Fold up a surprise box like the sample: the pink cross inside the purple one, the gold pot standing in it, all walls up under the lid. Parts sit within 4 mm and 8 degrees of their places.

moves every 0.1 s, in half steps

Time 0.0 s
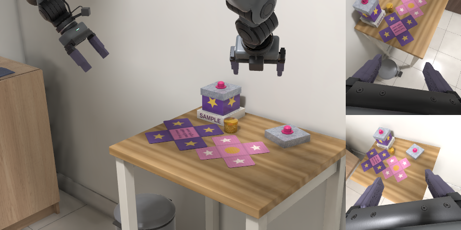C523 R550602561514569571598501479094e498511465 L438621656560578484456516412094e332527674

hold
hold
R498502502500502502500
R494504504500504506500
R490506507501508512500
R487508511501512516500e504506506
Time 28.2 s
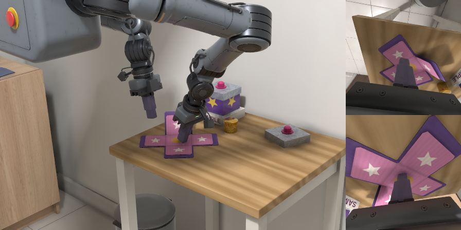C523 R503679629474592528427500432000e543573551 L478664638514598485572500569000e406580686

L427538448515500515500
L431544452515500515500e527512485
L450548467515500515500e545502484
L469550484515500515500e557498481
L484542493513500515500e563496477
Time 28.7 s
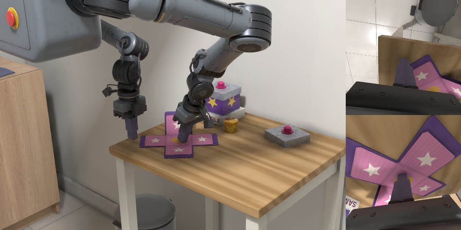C523 R503679629474592528427500432000e543573551 L463677629500600500572500569000e415583681

L494528502513500515500e561490477
L496518504e543490482
L498512502e518490495
hold
L500502500500500500500
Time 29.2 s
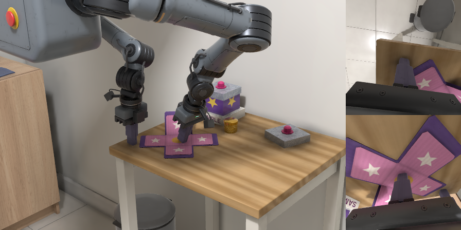C523 R503679629474592528427500432000e543573551 L463681630495600505572500569000e424580678

hold
hold
L510504499
L518504499
L522504499
hold
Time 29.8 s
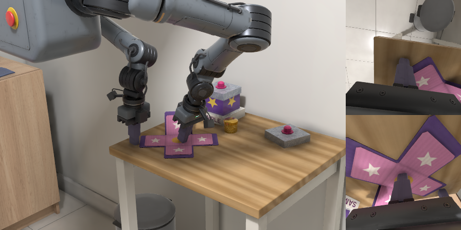C523 R503679629474592528427500432000e543573551 L465680630495600505572501569000e425580677

L508500498
L506498498
L506490498e508490500
L506482498e512480503
L508476498500500498500e516472505
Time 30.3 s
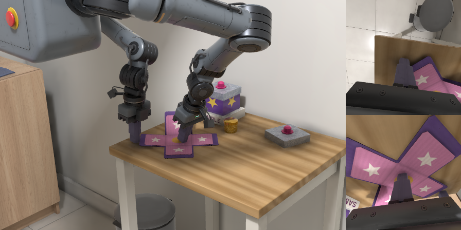C523 R503679629474592528427500432000e543573551 L465678630494600505572501569000e427578677

L512472499e516470505
L516468499e520466503
L516468499e518462505
L500486502496500496500e495478512
L480512507494500494500
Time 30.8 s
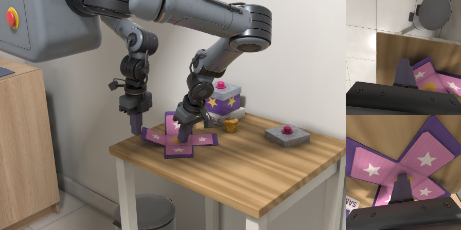C523 R503679629474592528427500432000e543573551 L466673630496600504572500569000e430570679

L475532511494500492500e449524519
L484542507494500494500e455532512
L496536504496500496500
L506522500498500498500
L510508499498500498500
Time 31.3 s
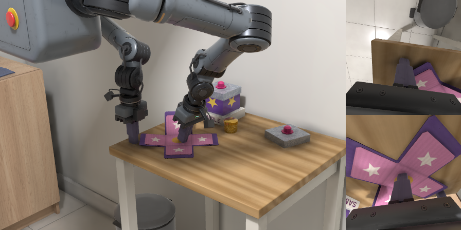C523 R503679629474592528427500432000e543573551 L464681632500600500572500569000e422576681

L512500499496500496500
L510494501491500489500
L508486500483500483500
L512474501479500481500
L518466499477500479500
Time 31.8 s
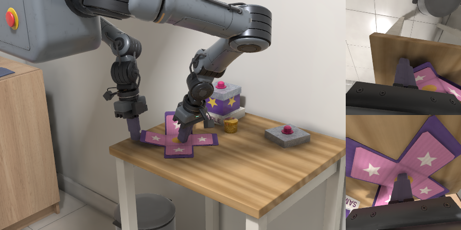C523 R503679629474592529426500432000e543573551 L467677632512598486572501569000e412574686

L528462500477500477500
L538462498477498477500
L548468499481498479500
L556474501487500483500e496492504
L556480499492500492500e524492497
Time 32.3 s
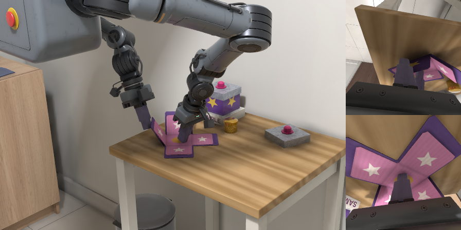C523 R503679629474592529426500432000e543573551 L478668631529591470572500569000e402572690

L558486499
L558498497
L554510499
L540516498
L524512499
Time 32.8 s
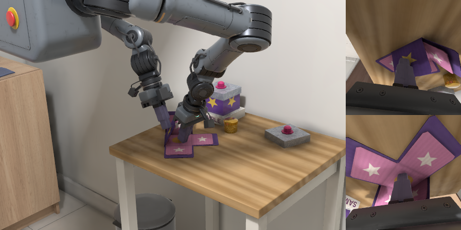C523 R503679629474592528427500432000e543573551 L492669631529591470572500569000e413573686

L496492500
L472472500
L458462504502500500500
L453458509504500502500
L469458516504500504500e481464517
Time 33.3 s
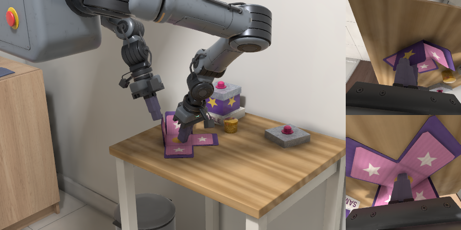C523 R503679629474592528427500432000e543573551 L484661633528592471572499569000e407569690

L489466521504500506500
L499480516504500504500
hold
hold
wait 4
L498502498
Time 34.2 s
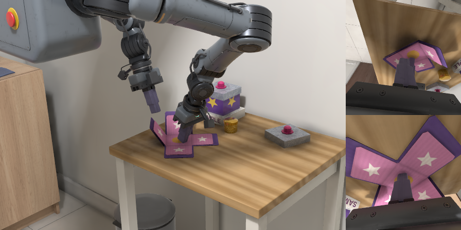C523 R503679629474592528427500432000e543573551 L483657635526593473572500569000e407564691

hold
L498500500
hold
hold
R499494490492500494500 L518518497
R497476480487500487500 L540538496
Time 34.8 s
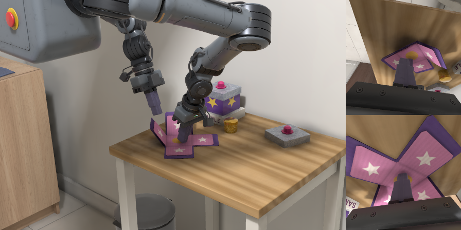C523 R502678627477594525427500432000e543573551 L486660635526593473572500569000e408565691

R492466458487500485500 L558556495
R488472429485500485500 L564566498
R483482413485500487500e513476487 L546566497
R481490413485500487500 L526558501500500500500
R481498415485498487500 L508546506
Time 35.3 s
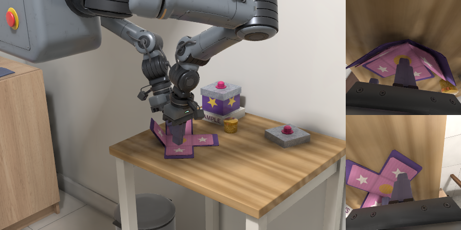C523 R498672607490599512427501432000e546566549 L498676635526593473572500569000e421575682

R480508419485498487500 L498532506
R487524437485500485500 L496522504500500500500
R494538462485500485500 L496514504
R501536484487498487500 L496514504
R500526492487498489500
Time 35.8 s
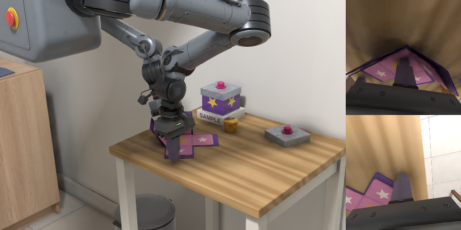C523 R496679595502600498428500431000e543570554 L498679635526592472572500569000e421577681

R500516498492500494500
R500512500
hold
hold
R502504508
